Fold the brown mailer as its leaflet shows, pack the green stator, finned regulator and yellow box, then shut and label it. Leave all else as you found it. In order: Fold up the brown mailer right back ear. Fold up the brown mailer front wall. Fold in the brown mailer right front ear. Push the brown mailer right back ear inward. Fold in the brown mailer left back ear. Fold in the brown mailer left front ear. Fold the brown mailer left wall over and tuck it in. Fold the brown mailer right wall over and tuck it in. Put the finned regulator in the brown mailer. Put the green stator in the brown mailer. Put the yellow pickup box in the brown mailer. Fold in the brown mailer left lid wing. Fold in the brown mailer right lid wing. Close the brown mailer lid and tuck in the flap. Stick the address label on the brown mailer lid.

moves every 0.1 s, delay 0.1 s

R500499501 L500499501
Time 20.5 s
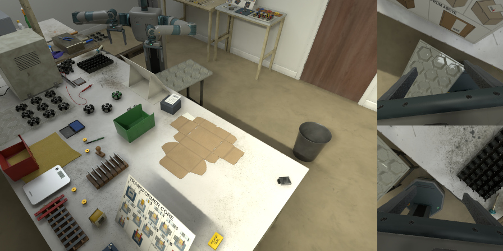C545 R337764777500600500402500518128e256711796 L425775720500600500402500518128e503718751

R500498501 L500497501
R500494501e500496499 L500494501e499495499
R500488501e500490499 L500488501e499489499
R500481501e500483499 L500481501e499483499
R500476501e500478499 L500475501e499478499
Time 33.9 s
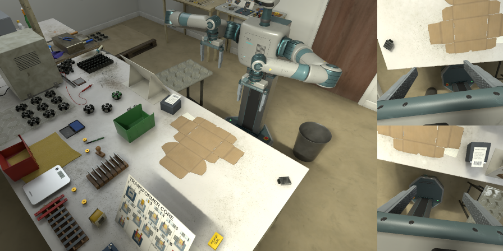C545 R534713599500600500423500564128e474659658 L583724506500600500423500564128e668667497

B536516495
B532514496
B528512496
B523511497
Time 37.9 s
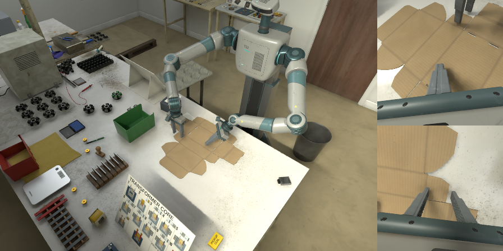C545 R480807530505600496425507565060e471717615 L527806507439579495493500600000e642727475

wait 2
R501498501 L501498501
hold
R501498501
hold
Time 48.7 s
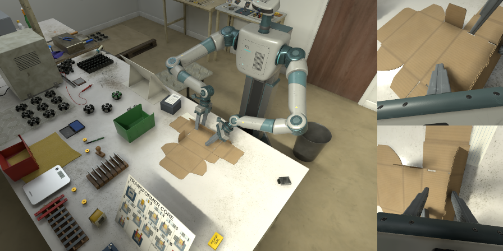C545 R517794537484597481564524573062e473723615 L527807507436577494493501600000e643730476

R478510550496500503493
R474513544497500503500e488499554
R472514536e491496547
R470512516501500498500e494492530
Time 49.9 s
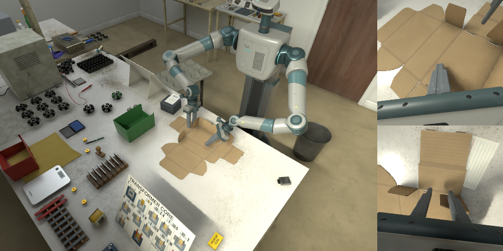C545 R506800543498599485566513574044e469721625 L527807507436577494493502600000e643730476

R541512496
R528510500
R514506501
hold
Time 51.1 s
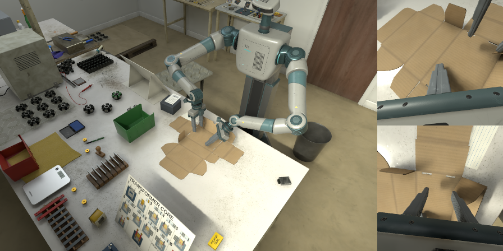C545 R512798535506599490566503575063e472721617 L527807507436577494493501600000e643730476

R462496464504500498527
R464501472503499498500
R467507485502499499509
R471515502
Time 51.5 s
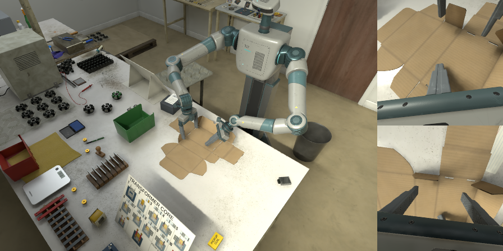C545 R497796521511599495565497576128e475718607 L527807507436577494493501600000e643730476

R475519515
R483516516
R492509509
hold
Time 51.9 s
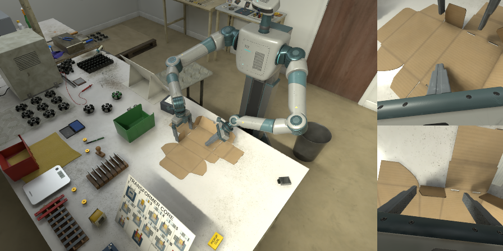C545 R490802525511599495565496576128e474720611 L527807507436577494493501600000e643730476

hold
hold
R502500501500499500500
R504500502500497500500
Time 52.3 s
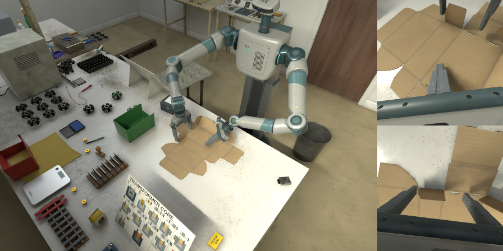C545 R490802525511599495565497576128e474721611 L527807507436577494493501600000e643730476

R505499504
R505498505501498500500
R505493506502499499500
R506489507503499497500
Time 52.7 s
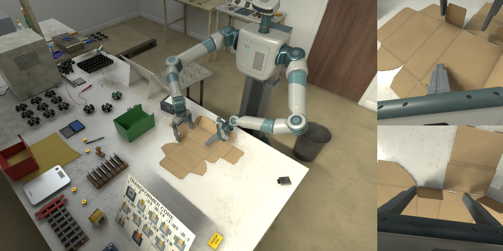C545 R491801526510599496563497578128e473720612 L527807507436577494493501600000e643730476

R509483511503499493500
R511479515503499489500
R513480519501499488500
R514484521499499489500
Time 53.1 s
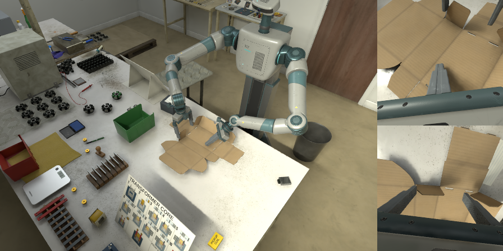C545 R493796528516599497562492578128e472718614 L527807507436577495493501600000e643730476

R517489523498499490500e491501527
R519493524497500490500e491501529
R520497525498500491500e493503526
R520503526
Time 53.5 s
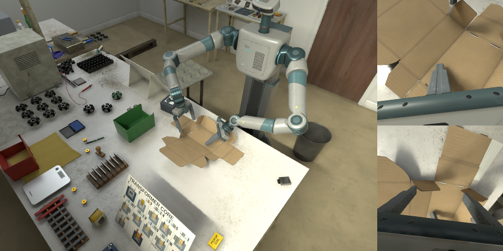C545 R498789536527596491561491579128e467717627 L527807507436577495493501600000e643729476

R521508527503499495500
R520513526
R516516520
hold
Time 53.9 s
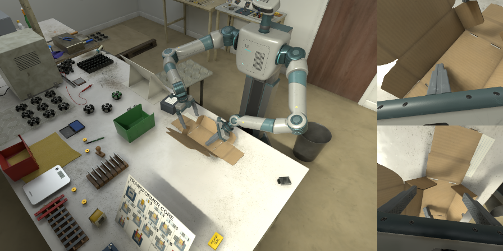C545 R504787542528595487560494580128e466717634 L527807507436577495493501600000e643729476

hold
hold
hold
R500506498504504497500
R495497490502508499500
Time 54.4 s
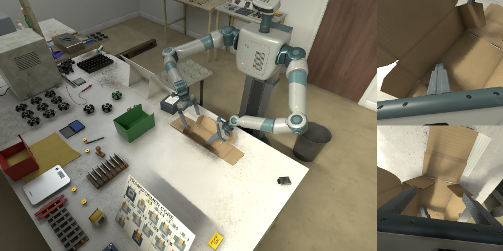C545 R505787543527595486560494580128e466717634 L527807507436577495493501600000e643730476

R486495480506507499500
R479495475510502498500
R483497480509500498500
hold
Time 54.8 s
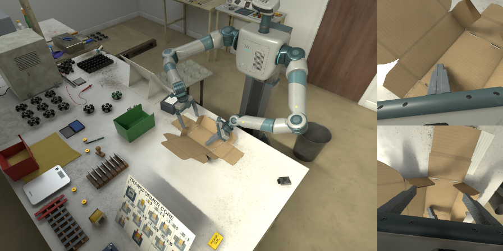C545 R500786537527596490565489575128e468716625 L527807507437577495493501600000e643729476

R497500498502500500500
hold
hold
R490512490503500504500 L501523502
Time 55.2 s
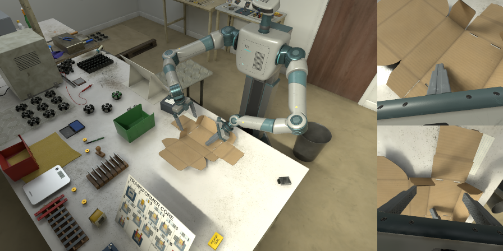C545 R498785535528596493565487575128e468715624 L527807507437577495493501600000e643729476

R482523481505500507500 L502524502
R481532479505501510500 L502525502
R486534484503501511500
R493524492
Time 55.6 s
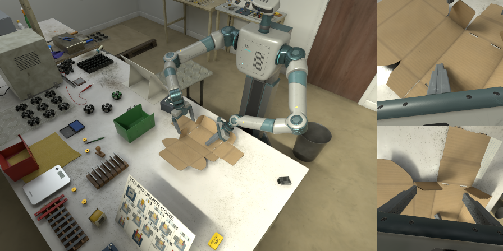C545 R493793530520598498566488574128e472717614 L527807507436577495493501600000e643730476

R497513497
hold
hold
hold
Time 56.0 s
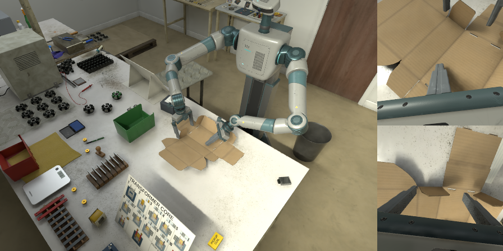C545 R492798529515599498567491574128e473718613 L527807507436577495493501600000e643730476

hold
hold
R502501503
R505502506
R505501507
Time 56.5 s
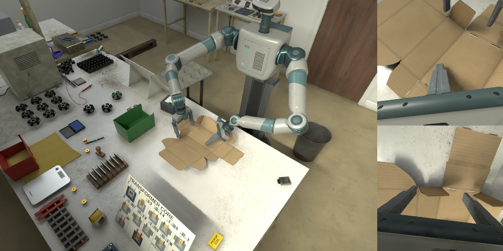C545 R493798529515599498567492574128e472718613 L527807507436577495493501600000e643730476

R505499506500500499500
R505494506500500496500
R507490508500499494500
R511487513499499492500
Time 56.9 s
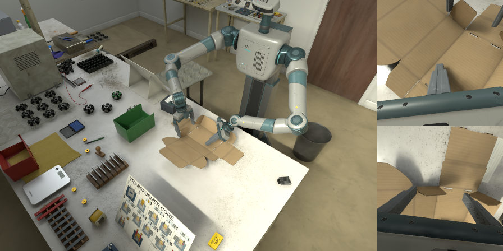C545 R495796531517598497567491574128e471718616 L527807507436577495493501600000e643730476

R514487517498499491500
R517489521497499490500
R519494523496499491500
R520498524498499492500
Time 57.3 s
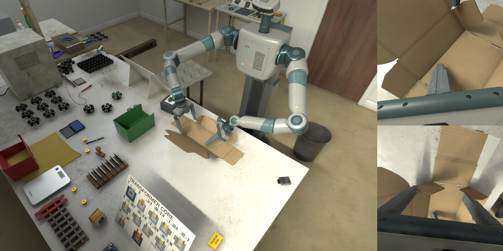C545 R499790536525597492565490575128e469717623 L527807507436577495493501600000e643730476

R521503524500500494500
R521508524502500495500
R520511523
R514513518
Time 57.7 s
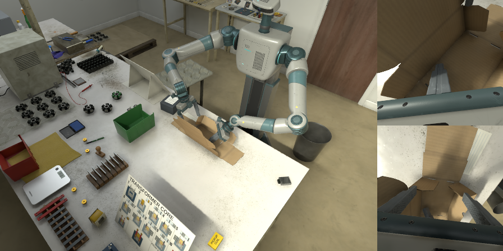C545 R505788543528595486565492576128e466718633 L527807507436577495493501600000e643730476

hold
hold
R501511504
hold
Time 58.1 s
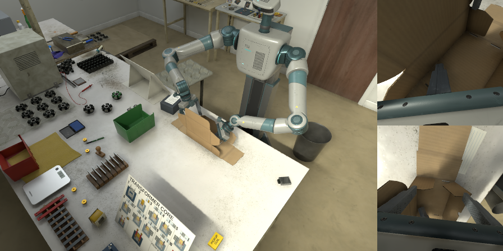C545 R508789546528595486564492576128e466719636 L527807508436576495493501600000e643730476

hold
R501514502502501498500
R502516500500502500494
R501517499
R498517497503501498486
R496518495
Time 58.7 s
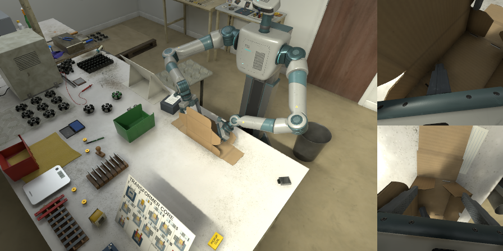C545 R508789545527595483565495575122e466720638 L527807508436576494493501600000e643730476

R494518495502500500483
R494519495502500500500
R495519496501500501500
R496519498502500501500
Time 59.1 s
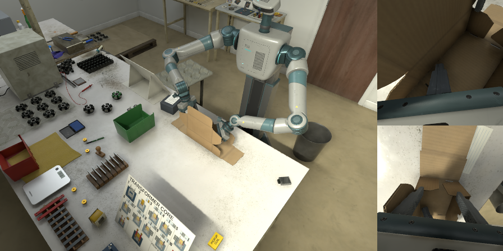C545 R506790543527594481566496575090e466720637 L527807508436576494493501600000e643730476

R499519500503500500500
hold
hold
hold
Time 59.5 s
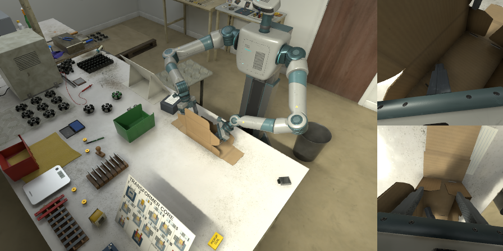C545 R505790542525594479567498574090e466720637 L527807508436576494493501600000e643730476

R501520503 L501508501502502496500
R501521503 L502494499503502495500e494480493
Re502503494 L511489494507498493500
L521486488511492492500
L529487484514488492500
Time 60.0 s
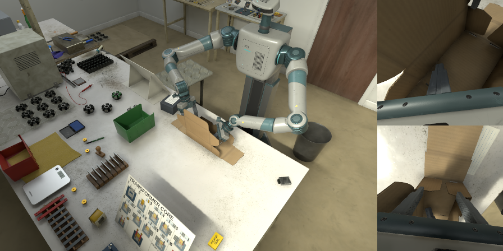C545 R504790541525594478567500574091e466719638 L529805506440580498492497600000e644723474

L532490483515486492500
L531492481516486491500
L530495480517487491500
L527496478518488493500
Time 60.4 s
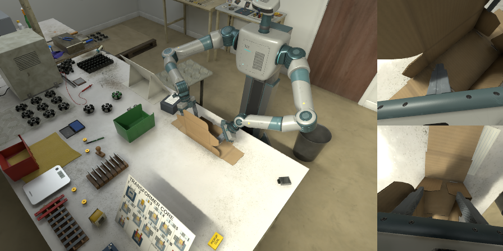C545 R504790541525594478567500574091e466719637 L541801500448585504475480595000e653717471

L525498477519489494500
L523499475519490495500e522488497
L521499473520490496500
L519500473520490496500
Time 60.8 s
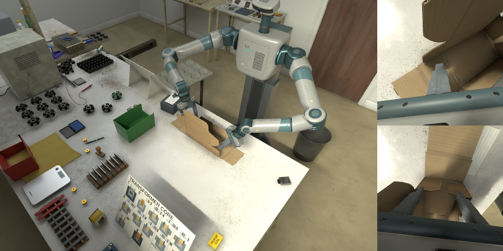C545 R504790541525594478567500574091e466719637 L550800491453587517460462584000e661712470

L514500472521491497500
L503500470521491497500
L490499468521492498500
L477500472519493499500
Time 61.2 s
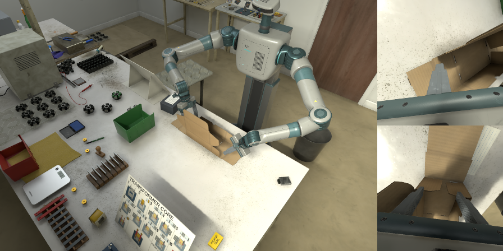C545 R505790541525594478567500574091e466719637 L554800481453582533450444566000e662716471

L469500480517494500500
L467501501511496501500
L472502520504497501500e481506503
L487502531495494501500e505491497
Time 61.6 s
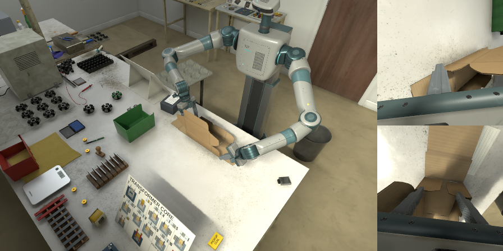C545 R504790541525594478567500574091e466719638 L544800476451574546446433551000e652722473

L502501531489491502500
L510499528486490502500
L511499526486492502500e515469492
L507499527486494500500
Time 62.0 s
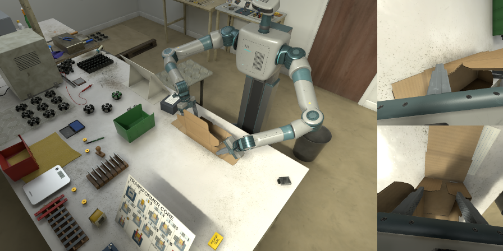C545 R505790541525594478567500574090e466719637 L543800485446578532442438553000e658717471

L502499529487495496500
L496499531486496494500
L490502529484497492500
L484505526482497491500
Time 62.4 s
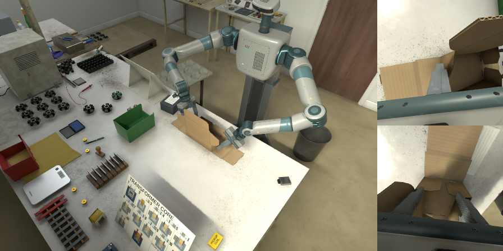C545 R505790541525594478567499574090e466719637 L545800497448584512436452560000e653708469

L479508523481496490500
L475510521480496490500e432510514
L470509515485498492500e436507516
L464508505e448503515
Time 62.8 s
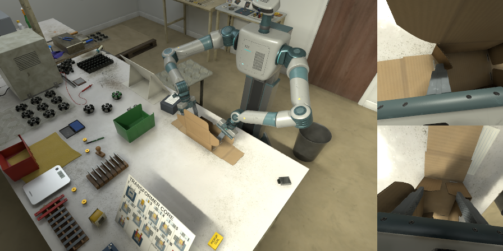C545 R505790541525594478567500574090e466719637 L539802504457590493430471565000e637711472

L470505498497499498500
L482503497
hold
hold
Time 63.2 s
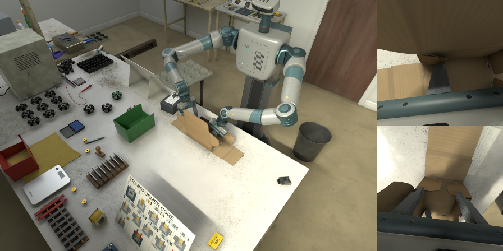C545 R505790541525594478567500574091e466719637 L529804505461591485428479566000e623712476

L500500500
hold
hold
hold
L499502499
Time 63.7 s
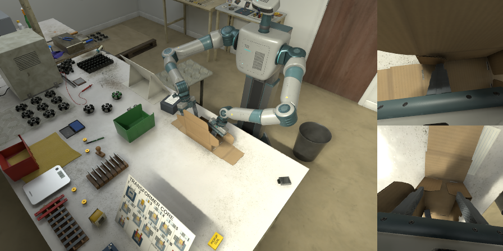C545 R505790541525594478567500574091e466719637 L528804505461591486428479566000e623712476

hold
hold
hold
hold
L502500502
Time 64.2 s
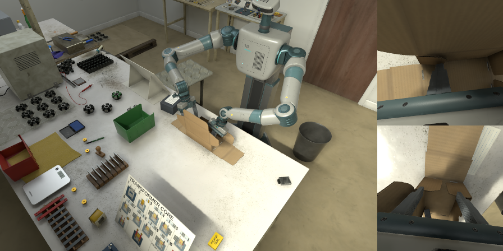C545 R505790541525594478567500574091e466719637 L528805505460591486428479566000e623712476

L518496514503501496500
L535491526505502492500e509488494
L547489526507502490500e516483491
L552490516507502490500
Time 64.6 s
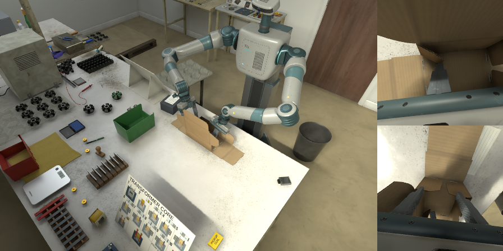C545 R505790541525594478567500574091e466719637 L538802512466594490428481567000e626709474

L554494496508502490500
L554496477508502491500
L553498465508502492500e554480487
L552498464507502493500
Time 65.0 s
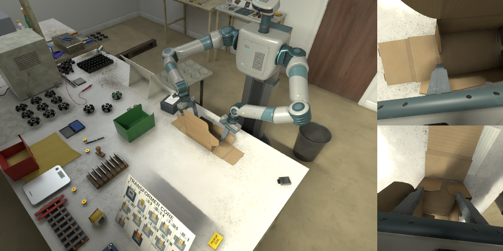C545 R505790541525594478567500574091e466719637 L557800507476597500428483567000e642704469

L549498476503501496500
L547500492498500498500
L541501514492499501500
L532502530488498503500
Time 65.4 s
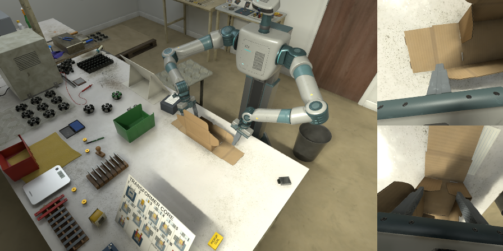C545 R505790541525594478567500574091e466719638 L572800501479598501428484567000e655701468

L510503535488498504500e485519503
L487504530490498504500
L470502514494499501500
L463500500498500499500
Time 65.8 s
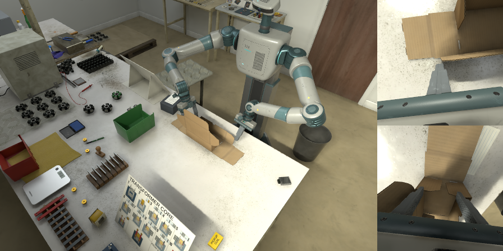C545 R505790541525594478567500575090e466719637 L574801513475596486427490567000e650708469

L460497489503501496500
L459496487506501494500e466485503
L456495493509501493500e461484505
L456497502510501491500
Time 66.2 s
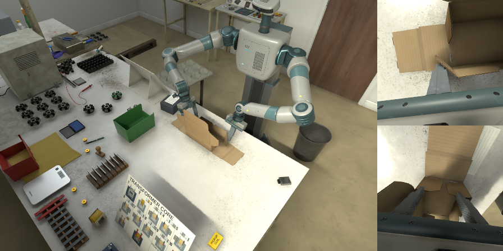C545 R505790541525594478567500574090e466719637 L560800509481598492427492568000e637704470

L458503515510501490500
L464509527510501489500
L477511536507501492500
L490510538
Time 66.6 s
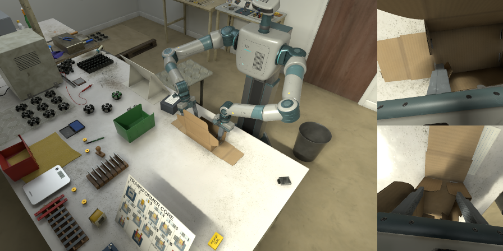C545 R505790541525594478567500574091e466719637 L547802517494600504427493568000e620705476

L498506528
L499501512e493500503
L493489491499500502500e498488499
L487475477498500503500e503481496
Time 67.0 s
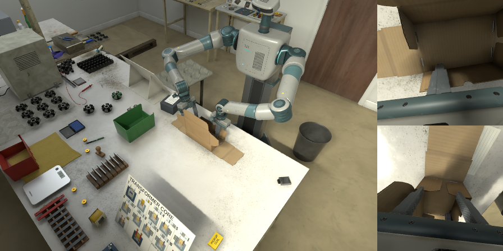C545 R505790541525594478567500575091e466719637 L545802523494600504427493568000e616705477

L487459471497499503500e508472493
L495452474497499503510e512468492
L507460474498500501508
L518475469499500500514
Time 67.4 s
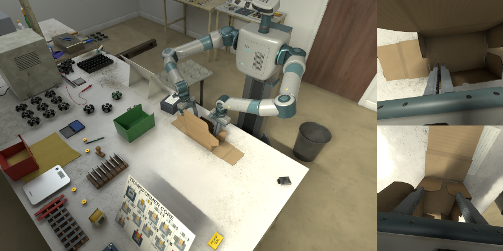C545 R505790541525594478567500575091e466719637 L543787514491600500427493568010e620695474

L529493464501500499500
L536505460502500498532
L541512458e546504489
L541514458502500498517e545503491
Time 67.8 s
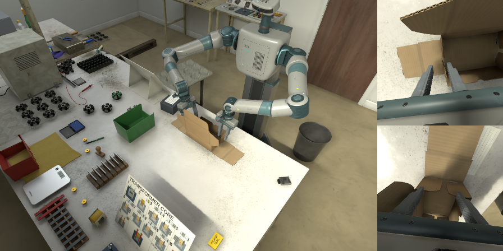C545 R505790541525594478567500575091e466719638 L555787500492600502427493568038e635694470

L539516459502500498500e543504493
L536519463502500497511e535507496
L529524470
L521529478500500498504
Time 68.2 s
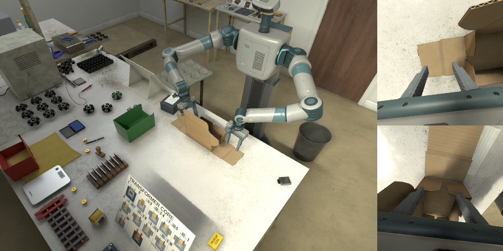C545 R505790541525594478567500575091e466719637 L568793487495600504426493567066e649696468

L513536487
L506538493
L502528498500500500500
hold
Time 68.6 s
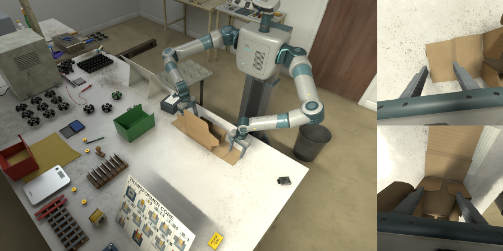C545 R505790541525594478567500575090e466718637 L571806483496600504426494567070e650703469

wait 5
L499500500
hold
hold
L498507500500501500500
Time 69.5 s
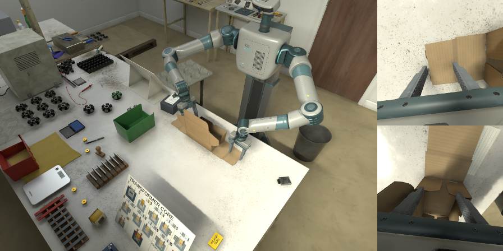C545 R505790541525594478567500575090e466718637 L571806483495600504426494567070e650703469

L497512500
L494511503
L491505506
L491502507
